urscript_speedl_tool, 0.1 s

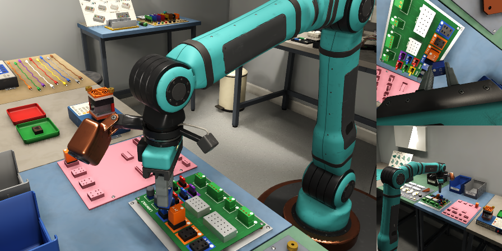R -44 417 538, 0 100 0, -19 0 -98, 27. Camera 512, 0 45 89, 100 0 0

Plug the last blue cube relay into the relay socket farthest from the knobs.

speedl(in_tool([0.167, 0.021, 0.049, 0.00, -0.01, 1.56]), a=5)
rq_move(255)
